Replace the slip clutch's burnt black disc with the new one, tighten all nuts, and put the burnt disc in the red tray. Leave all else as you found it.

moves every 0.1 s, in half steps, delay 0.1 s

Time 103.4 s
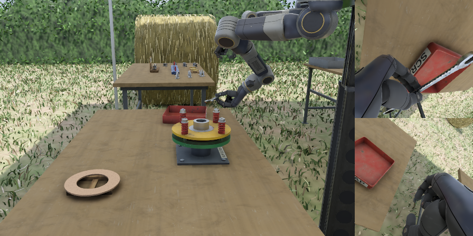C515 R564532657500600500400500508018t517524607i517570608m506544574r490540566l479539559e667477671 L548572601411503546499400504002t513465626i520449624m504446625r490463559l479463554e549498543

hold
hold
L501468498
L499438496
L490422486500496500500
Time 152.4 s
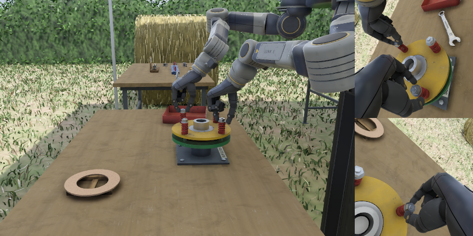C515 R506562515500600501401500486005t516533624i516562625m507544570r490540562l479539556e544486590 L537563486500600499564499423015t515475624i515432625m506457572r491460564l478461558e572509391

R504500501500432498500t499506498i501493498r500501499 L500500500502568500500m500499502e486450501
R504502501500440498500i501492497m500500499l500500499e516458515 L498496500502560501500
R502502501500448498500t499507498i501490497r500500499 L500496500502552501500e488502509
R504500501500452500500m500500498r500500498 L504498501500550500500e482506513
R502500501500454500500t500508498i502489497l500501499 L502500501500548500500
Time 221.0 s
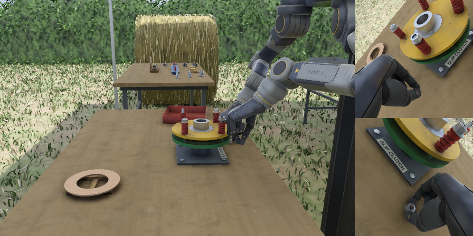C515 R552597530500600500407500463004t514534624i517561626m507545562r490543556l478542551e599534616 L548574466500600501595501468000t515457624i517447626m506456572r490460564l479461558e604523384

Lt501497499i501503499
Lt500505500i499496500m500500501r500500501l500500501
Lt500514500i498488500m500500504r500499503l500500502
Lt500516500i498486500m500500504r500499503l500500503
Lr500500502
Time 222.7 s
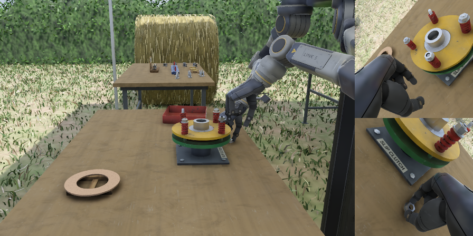C515 R552597530500600500407500463004t517534624i517561626m507545562r490543556l478542551e599534616 L546559469499600501596501474015t515474624i515432626m507456574r490459566l479461559e592524387

L458498574500464500500
L469514559500470500500
L487526532500486500500
L498526511500496500500
L502514500
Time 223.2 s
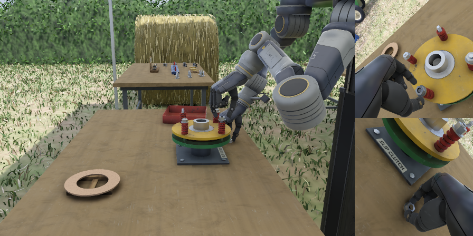C515 R552597531500600500407500463004t517534624i517561626m507545562r490543556l478542551e599534616 L537560485500600500600500499015t515474624i515432626m507456574r490459566l479461559e567533410

hold
hold
hold
hold
hold
L502498500500506500500
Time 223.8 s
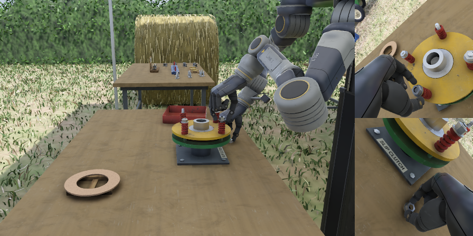C515 R552597530500600500407500463004t517534624i517561626m507545562r490543556l478542551e599534616 L537561486500600500600500500015t515474624i515432626m507456574r490459566l479461559e568533410

L502498500500518500500
L502500500500550500500e526470446
L502500500500580500500
L503500497500592500500e544436419
L503500497502594500500
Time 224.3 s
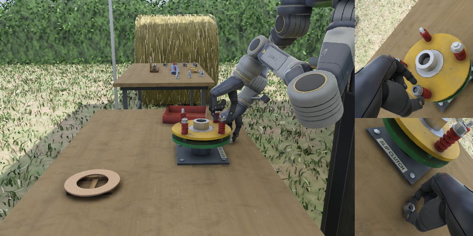C515 R552597530500600500407500463004t517534624i517561626m507545562r490543556l478542551e599534616 L537562486501600499593499465015t515474624i515432626m507456574r490459566l479461559e573527400

L502498500502590500500
L500498500502586501500
L498498500502584501500
L498496500502582500500
L500496500502584500500
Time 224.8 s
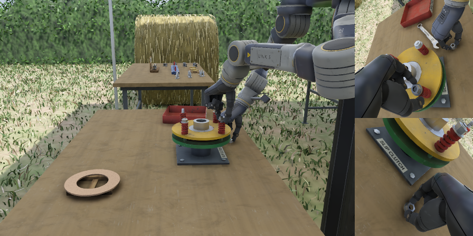C515 R552597530500600500407500463004t517534624i517561626m507545562r490543556l478542551e599534616 L537562485500600499535499406015t515474624i515432626m507456574r490459566l479461559e575510390

L502498501502590500500
L502500501500594500500
L502500501500596500500
L502500501500596500500e435486561
L502498501500594502500
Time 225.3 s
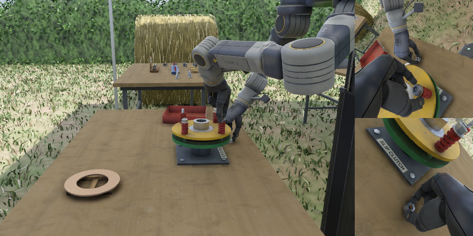C515 R552597530500600500407500463004t517534624i517561626m507545562r490543556l478542551e599534616 L537561485500600500452500412015t515474624i515432626m507456574r490459566l479461559e562511400

L502498500500576500500
L502498500500538500500
L502500500500510500500
hold
hold
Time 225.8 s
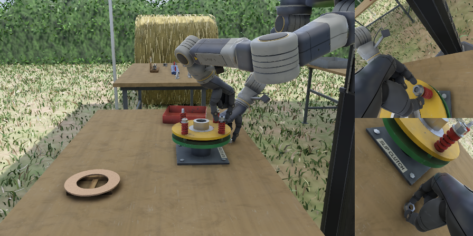C515 R552597531500600500407500463004t517534624i517561626m507545562r490543556l478542551e599534616 L537561486500600500414500449015t515474624i515432626m507456574r490459566l479461559e553509412

Rt500515494
Lt500496500i500504500
Lt500494500i500506500
L502500501i500506500
L502500501500494500500t500495500i501506500
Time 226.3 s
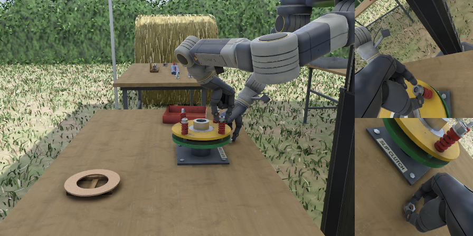C515 R552597530500600500407500463004t516534623i517561626m507545562r490543556l478542551e599534616 L537561486500600500414500449010t515471624i515435626m507456574r490459566l479461559e552509412

L502500500500484500500t501497499i501505499e507498488
L502500500500450502500t501492497i501508497m500500498r500500498l500500499
L502500500500414502500m500500497r500500497l500500498e556514435
L503500497500398500500t501491498i501509498m500500497l500500497
L503502497500396500500m500500497r499500497e569506436
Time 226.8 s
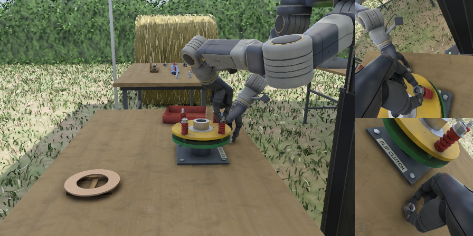C515 R552597531500600500407500463004t516534623i517561626m507545562r490543556l478542551e599534616 L537561486500600500439500421006t515469624i516440625m507456572r491459565l478461558e559510403

L502502500502402500500
L502502500500408500500
L504504499500412500500e541506474
L506504499500416500500e544556493
L504504499500416500500e539590517
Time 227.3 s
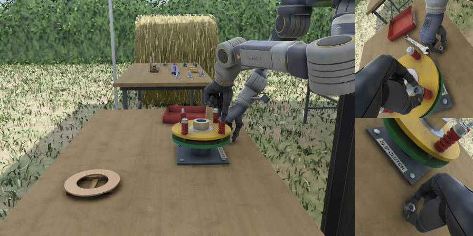C515 R552597530500600500407500463004t516534623i517561626m507545562r490543556l478542551e599534616 L537561486500600500526500403005t514468624i516440626m507456570r490460562l478460556e574511390

L504504499498410500500t504492498i501507498m500500499r500499499
L504502499498406500500
L502502501498400500500
L502502501500398500500t503490498i501510497m500500499r500500499l501499499
L504502501500430500500
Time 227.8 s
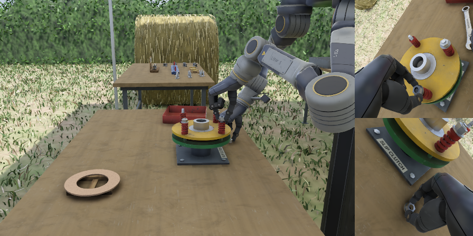C515 R552597530500600500407500463004t516534623i517561626m507545562r490543556l478542551e599534616 L537561486500600500591500457005t514468624i515440626m507456569r490459561l478460556e577531400

L504502501498472500500
Lt504488497i502512496m500500498r500499498l500500499
Lt504486496i502514496l500500498
hold
L502500501t503484495i503516494m500500498r500500498
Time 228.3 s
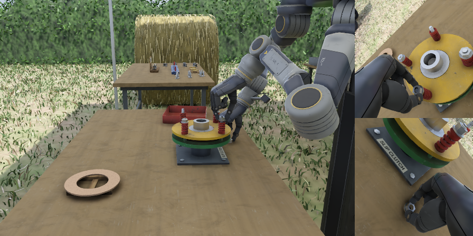C515 R552597530500600500407500463004t516534623i517561626m507545562r490543556l478542551e599534616 L537561486499600501599501488004t515467624i515440626m507456567r490458559l478460554e573537408

L502496501t503483495i503518494l500499499
L504480501t503481494i503518493m500499498r500499498l500499499
L506462499498502499500
L513468470498506499500e510484473
L523486433500510500500e565486431
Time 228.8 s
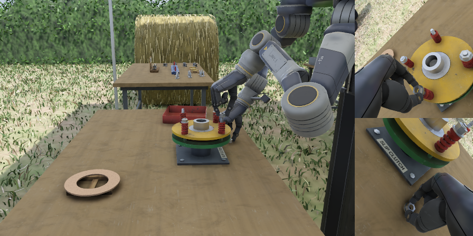C515 R552597530500600500407500463004t516534623i517561626m507545562r490543556l478542551e599534616 L537556486500600500599500488004t515467625i516441626m507455564r490457557l478459552e570536410

L530502410500514500500i503518493m500500499r500500499l500499499e610482403
L535518407500516500500e629446395
Rt502515496i502483494 L535550434500514500500e623448421
L534584471500510498500e601486465
L529604501500508500500e569514498
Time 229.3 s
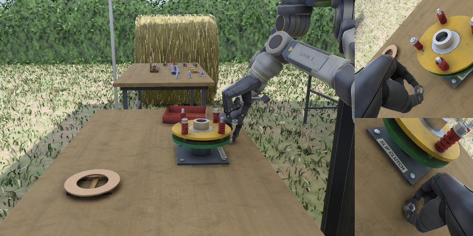C515 R552597530500600500407500463004t516534623i517561626m507545562r490543556l478542551e599534616 L544560466500600500597500475004t515467625i516441626m507455563r490457556l478458551e598526387

L525610519500506500500
L524606523500506500500
L521598520e507520513
L515578513500502500500
L508552506500502500500
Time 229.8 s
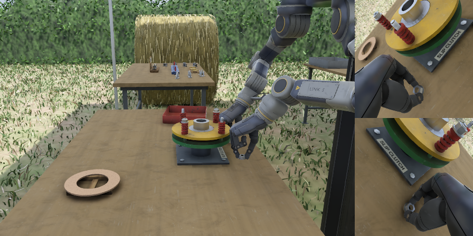C515 R552597530500600500407500463004t517534624i517560626m507545562r490543556l478542551e599534616 L551589469500600500595500470004t515467625i516441626m507455563r490457556l478458551e609532389

L502528501
L502510500
hold
hold
Rt500510497i500489497 Lt502488496i502512496
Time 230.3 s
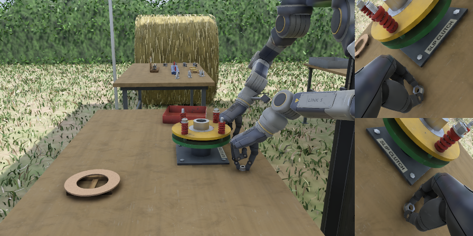C515 R552597530500600500407500463004t517534624i517560626m507545562r490543556l478542551e599534616 L552597470500600500595501469004t516467625i516441626m507455563r490457556l478458551e610534390

Rt500502499i500498499 Lt500497499i500503499
Rt500499500i500501500 Lt500501500i500499500
Rt500498500i501502500 Lt500502500i500497500
Rt500497500i500503500 Lt500503500i499496500
Rt500495500i500506500m500500501r500500501l500500501 Lt500505500i499494500m500500501r500500501l500500501
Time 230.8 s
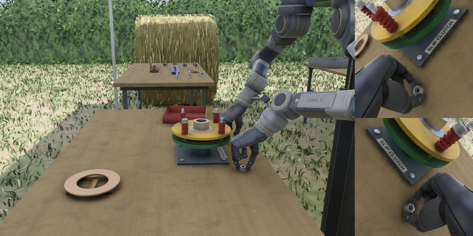C515 R552597530500600500407500463008t517531624i516562626m507545562r490543556l478542551e599534616 L552597470500600500595500469007t515469625i516439626m507455563r490457556l478458551e610534390

R502498500t499496500i499506500m500499505r500500503l500498504 Lt500507500i499492500m500502504r500501502l501502503
Ri499505500m500499506r500499503l500499503 L501500498t500507500i500492500m500501504r500502506l501502505
Ri499502500m500500506r500498506l501498505 Li500494500m499501507r500501504l500501503
Ri499500500m500500503r500499504l500500503 Ll500500502
Rm500500502r500501504l500500503 Lt500501500i500497500m500500506r500501505l501501504
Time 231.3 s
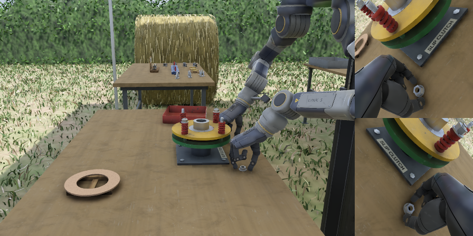C515 R552597530500600500407500463015t516527624i515569625m507544569r490541562l478539556e599534616 L552597469500600500595500469017t515476624i515430625m506457570r490459561l478460555e610534390

Ri500499500m500500502r500500502l500500502 Lt500495499i500503499
R502490500t499500500r500500502 L502492500t500488498i501510498m500500499r500500501l501501501
R502462500i500499500m500500502 L502464500t501483496i502516496m500500497r500500497l500500497
R500432500m500500502r500499501l501500501 L502436501t501486496i502514496m500500497l501500497
R502414500m500500502r500499501 L502418501t500508502i499494502m500500499r500500499l501500500
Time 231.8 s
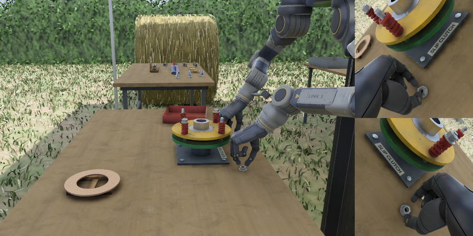C515 R552591530500600500407500463015t515526624i515568626m507544572r490541565l478539559e598533616 L552591469500600500595500469000t516463622i517442622m507457571r490460563l479461557e609533389

R502406501m499500502 L502410500t499513504m500500502r500500502l500500502
R502402500 L502406500t499512503i498490503r500499503l500500503
R497402497m500500501 L498406500500498500500m500500502r500500502
R486406485e433508471 L487408505500490500500m500500502r500500502e440506517
R470418468500502500500e403512449 L471418509500478500500e411522538
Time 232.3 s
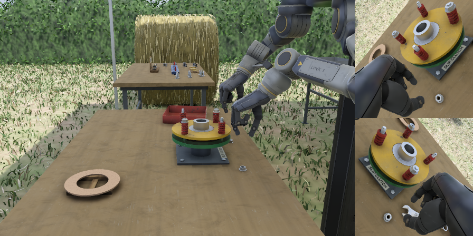C515 R551564530500600500407500463014t515526624i515568626m506543574r490540566l479539559e592530616 L551566469500600500596500471014t515474624i515433625m507457573r490460565l479461559e603529387

R446444447e385510427 L445444518500460500500e383534570
R432472434500504500500e397502424 L424466525500444500500e368532594
R443506444 L416482529500436500500e381518601
R464530463 L417490531498434500500e397504599
R488538484 L419492530498436500500e409486590
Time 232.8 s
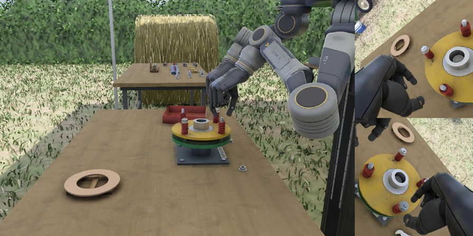C515 R537557516501600500406501465014t515526624i515568626m507543574r490540566l479539559e567532600 L533555475501600501599499516014t515474624i515433625m507457574r490460566l479461559e574536407

R501534498 L419494532499438502500e405436566
R502518501 L417496531499436502500e402396553
R500506500 L420500526500440502500e422402552
L441518519500456502500e453438544
L464536511500472502500e476464528
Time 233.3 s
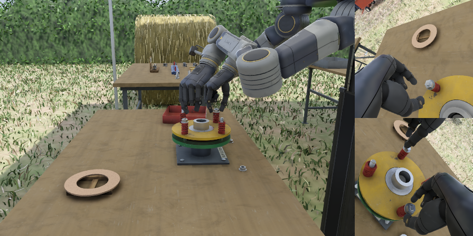C515 R536563515500600500406500465014t515526624i515568626m507543574r490540566l479539559e568534599 L510555484500600500574500568014t515474624i515433625m507457574r490460566l479461559e549518426

L486540501500486502500e490482511
L498532499e500500500
L501518498e502506500
L502504500
hold
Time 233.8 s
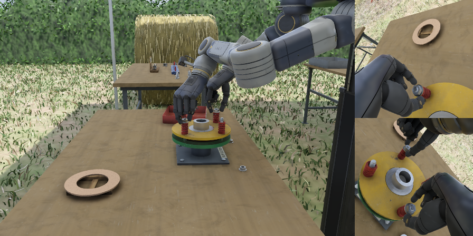C515 R536562515500600500406500465014t515526624i515568626m507543574r490540566l479539559e569534600 L507563485500600500567500574014t515474624i515433625m507457574r490460566l479461559e546514430

hold
Rt500505500i500494500
R502500501500498500500
R502500501500492500500i500494500 L504500499500506500500
R502500501500480500500t500504500i501494500 L504500499500518500500
R502500501500450500500t500502500i500496499 L501498498500548500500
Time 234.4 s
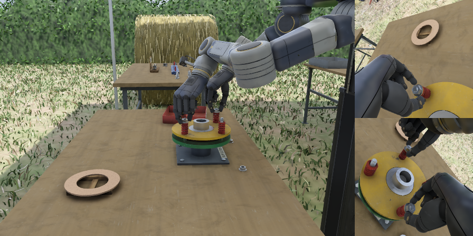C515 R536563515500600500408500460007t515531624i515563626m507543574r490540566l479539559e569534601 L507563485500600500570500571014t515474624i515433625m507457574r490460566l479461559e546514429

R504500499502420500500t500506498i501492497m500500498r500500499l500500499 L500498498500578500500e523476424
R504502499500410500500m500500497r500500497l500500498 L502498500500588500500
R504502501500410498500m500500497l500500497 L504498499502586500500e538476419
R502500501500412498500m500500497r500500497 L504498499502586500500
R502500500498412500500t500504499i501492498r500501498 L501498498500586502500e545478431
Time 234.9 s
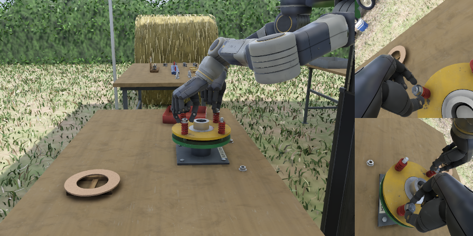C515 R536563516500600501460501408005t515533624i515562625m507544571r490540563l479540557e571519612 L507563485500600500600500506014t515474624i515433625m507457574r490460566l479461559e552509412

R502500500498414500500m500500498 L502498500502582501500
R502500501500416500500 L502498501502580500500e527462460
R502500501500418500500 L502500500500578500500e516448471
R502500501500426500500 L500498498500570500500
R502500501500432500500 L500498500502564500500
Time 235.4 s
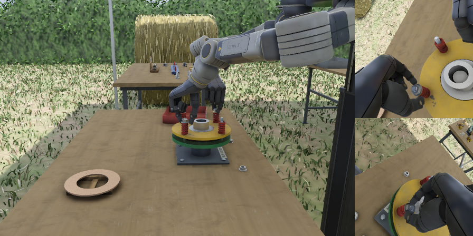C515 R536562515500600500537500407006t515532624i515561625m507544569r490541561l479540556e561514607 L507563484500600499576499435014t515474624i515433625m507457574r490460566l479461559e561499398

R502500501502432500500 L500498502502566500500
R502500501502430500500 L500496502502568500500
R502500501500430500500e455482441 L502498501500570500500
R502500501500422500500t500506498l500501499 L502500501500578502500
R500500502500412502500 L502500501500586502500
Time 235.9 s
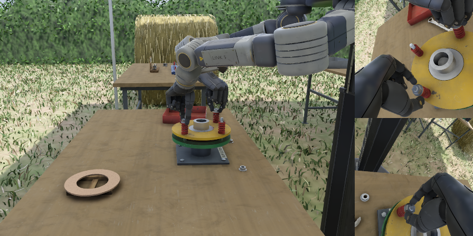C515 R536562515500600500587500450006t515532624i515561625m507544569r490541561l479540556e549512593 L507563484500600499522499402014t515474624i515433625m507457574r490460566l479461559e561503399

R500500502500406502500t501509498i502491498m500500499r500500499l500500499e458468422 L502498501500568500500
R502500501500404500500e459434424 L502498501500532500500
R502500500500430500500e469432442
R502500500500470500500i501491497m500500498r500501499l501501499
Rt501509497i501489496
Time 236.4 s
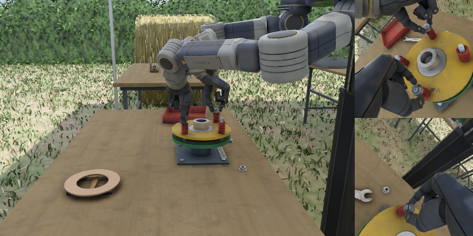C515 R536562515500600500597500523005t516532624i516561626m507544568r490541560l478540555e539500574 L507563484500600500483500401014t515474624i515433625m507457574r490460566l479461559e555507407

R500500502500500500500 L501498504
R500500502t500513496i502487496m500500499r499500498l500500499
Rm500500499 Lt500499500
Rt500506498i501493498r500500499 Lt500495500i500505500
Rt501499500i500500499m500500501r501500501l500500501 L500500502500498500500
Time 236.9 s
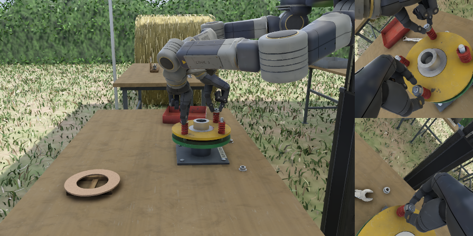C515 R536562515501600500597499524005t515533624i516561626m507544566r490542558l478541553e538499573 L507563484500600500483500401013t515473624i515433625m507457574r490460566l479461559e555507407

R502500501500504502500t501498500i500502500m500500501 L501500504500494500500t500495500i501505500
R502500501500510502500t501497500i500503500 L501500504500488500500t500496500i501505500
R502500501498538500500t500496500i500503500 L502500501500464500500t500497499i500504499
R502500500498576500500t500497500i500503500e521514561 L502500500500432500500t501493498i501506498m500500498r500500498l500500498e529488460
R502498501500592500500 L502500500500420500500m500500497r500500497
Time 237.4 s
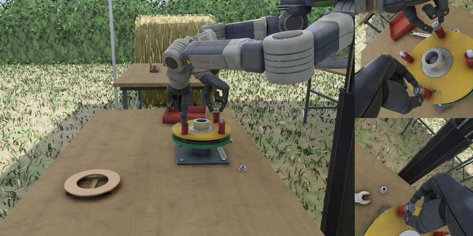C515 R536563515500600500600500502011t516529624i516565625m507544567r491542560l478541554e539500577 L507563485500600500504500400007t514470625i516439625m507457574r490460566l479461559e557507405

R503498503500584500500e532512571 L504500501500424500500t502491498i501507498m500500497l500500498
R502500501498578500500i500501500m500500501r500500502l501500501 L504500501500430500500t503491498m500500497r500500497l500499498
R502500500500576500500t499499500m500500502r500498503l501499503e538508563 L504502501500434500500t505490498i500508498m500500497l500499498e501474494
R502498501500574500500r499499505l500498503 L505502503500434500500t506489497i501509497m500500497r500499498l500499498
R502498501500576500500m499500502r499499503l500499503e543500559 L507502502500432500500
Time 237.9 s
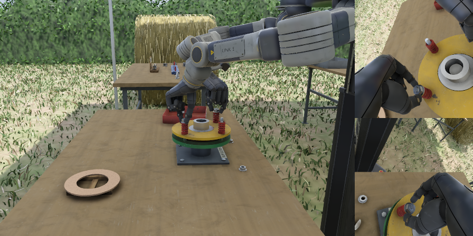C515 R536563515500600501572500430013t515527624i516567625m507544568r491541562l479540556e549503596 L506563484500600500567500426004t512468624i516440625m507456569r490460562l478460556e562499397

R502500501498584500500m499500502r500500502 L507502504500424500500t507487497i502511497m500500498r499499498l500500498e483528523
R502500501499590502500i499500500m500500502r500500502l500500502e547478557 L505500505500418500500
R502498501500584500500m500500502e536460545 L503500505500424500500t507486496i502513496m500499498r500499497l500499498
R502498501500572500500t500499501m500500502e519444526 L504502507500436500500t507485495i502515495m500499498
R500500502500566500500m500500502 L504502507500442500500t507483494m500500497r500499498l500499498
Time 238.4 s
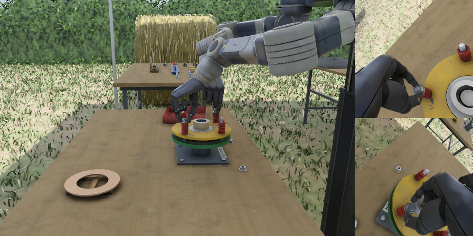C515 R536562515500600501502501400014t515527624i515567625m506544571r490540566l478539560e560498611 L507562484500600500599500486004t512467624i516440625m507456566r490458558l478459553e557504403

R502500501498564500500m500500502 L504502507500444500500
R504498501498562500500m500500502e514528509 L502502508500444500500t508483495m500499498r500499498
R502498501500562500500m500500502e519582510 L502500508498444499500
R499500502500566500500 L502500508498442499500
R498500500500578500500 L500502508500434500500e475518566
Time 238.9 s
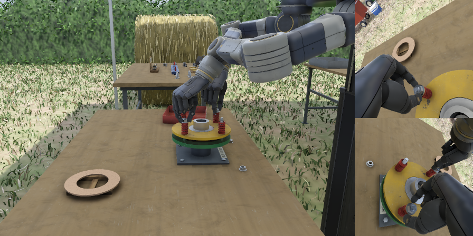C515 R536563515501600501445501416014t515526625i515567625m506543574r490540566l478539560e564498614 L507562484500600500592500539004t512467624i516440625m507455563r490457556l478458551e550509417

R498498500500588502500 L499502506500426500500t509483494e476516572
R498498500500596502500 L499502506500446500500
R498500500500600502500 L499502506
R498500500500572502500
R500500500
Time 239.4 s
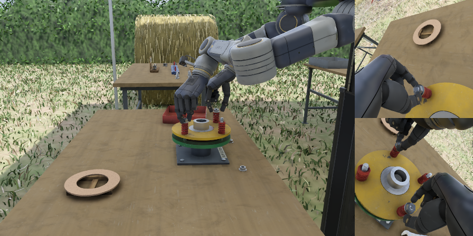C515 R536562515500600499401500485014t515526625i515567625m506543574r490540566l478539560e558519600 L507562484499600500567501574004t512466624i516440625m507455563r490457556l478458551e546512429

Lt510483494
R501502504502500500500
hold
Rt500504500i500497500 Lt509486496i502513496
R500500502500504500500t500506500i500494500 Lt504494499i501505499
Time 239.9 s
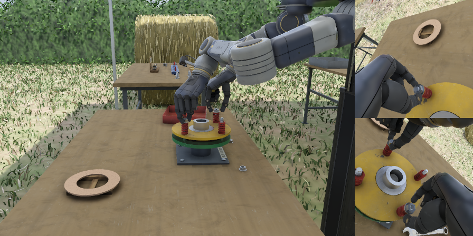C515 R536562515500600500400500492014t515526625i515567626m506543574r490540566l478539560e556522595 L507562484499600500567501574004t513467624i516440625m507455563r490457556l478458551e545512429

R499502504500510500500t500506500i501494500 Lt499500500i500499500
R501502504500504500500t500506500i501494500 L498502507501504498500t500502500i500498500
R503502503500490500500t500503499i500497499 L499502504500514498500t501503500i500498500
R502502501500454500500t501508497i501492497m500500499r500500499l501500499e520464555 L500500502500546500500t502503500i500498500
R502502501502414500500m500500497r500500497l501500498 L502500500500582500500t502504500i500496500m500502503r500502503l501502502e523476424
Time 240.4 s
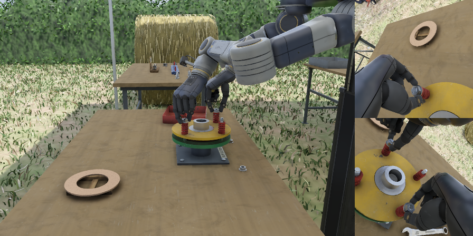C515 R536563516500600500401500487007t515531625i515562626m506544574r490540566l478539560e556522596 L507563485500600500574500567010t513470624i515435626m507455563r490457556l478458551e545512429

R504502501502400500500i501494498l500500497 L504498499500598500500i500497499m500501504r500503504l500501503
R504502501500402498500t499508498m500500497r500500497 L506498499500596500500t501502500m499501507r500502507l501502506e542474411
R504502501500412498500 L503498497500586500500m499501507
R504502501498426499500t498505499i501492498m500500498r500501498l500501499e497402513 L501498498500572500500m500500502r500500504l500500503
R502502501498434499500 L502498500502562500500i500501500m500500502l500500502
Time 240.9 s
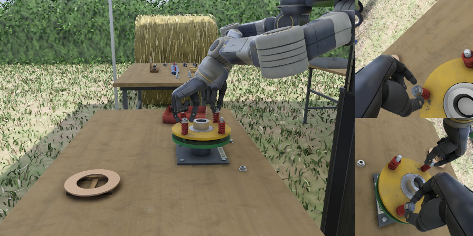C515 R536562516500600501445501417005t516534624i515563625m507544570r490540562l478539557e564501613 L507563485500600499599500489014t514474624i515432625m506457571r490460563l479461557e554506408

R503502503500438500500 L502500500502560500500m500500502r500500502l500500502e522460464
R503502503500436500500 L502500500500562500500m500500502
R503502503500434500500e489532488 L502498500500564500500m500500502
R502502501500432498500 L502498500500566500500
R502502501500432498500e474540471 L500498500500566502500
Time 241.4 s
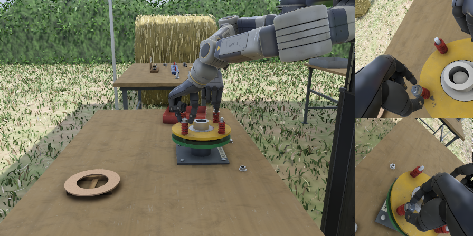C515 R535562516499600501502501400005t515534624i515563625m507544569r490541561l478540556e561493612 L507563485501600499576499435014t515474624i515433625m506457573r490460566l478461559e560497399

R503502503500432498500 L500498500500564502500m500499501
R503502503500432500500t501505499m500500499e465520459 L500498502500564500500
R502502501500426500500 L503498503500572500500e495576522
R503502503502416500500 L505498503502584500500
R503502503502406500500e448500422 L504502501500592500500
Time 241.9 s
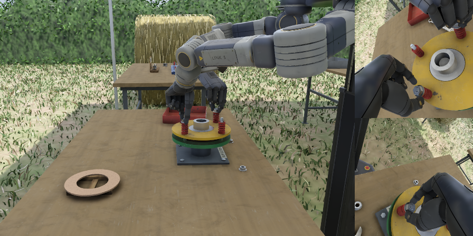C515 R535562515500600500564500423005t515533624i515562625m507544569r490541561l478540556e553500602 L507563485500600500521500402014t515474624i515433625m506456574r490460566l478461559e560504400

R503502503500398500500 L502500500500600500500
R503502503500392500500e452486403 L502498501500606500500
R503502503502392500500 L503498503500606500500
R503502503502406500500e472486418 L503498503499592502500e448468593
R503502503502446500500 L502498501499552502500
